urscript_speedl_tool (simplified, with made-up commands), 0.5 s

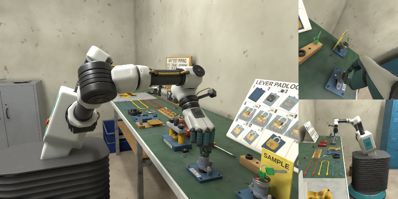R 170 287 615, 4 100 -5, 28 -6 -96, 1, tips 15 36 124, 16 59 126, 7 44 65, -10 42 58, -22 41 52. Base. Camera 365, 0 19 98, 100 2 0

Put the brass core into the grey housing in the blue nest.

speedl(in_tool([0.000, 0.000, 0.000, 0.00, 0.00, 0.00]), a=5)
rq_move(9)
set_thumb([0.001, -0.102, 0.004])
set_index([0.011, 0.095, 0.006])
set_middle([0.000, 0.120, 0.121])
set_ring([0.001, -0.002, 0.009])
set_little([0.000, -0.002, 0.011])
set_base([0.000, 0.000, 0.000])
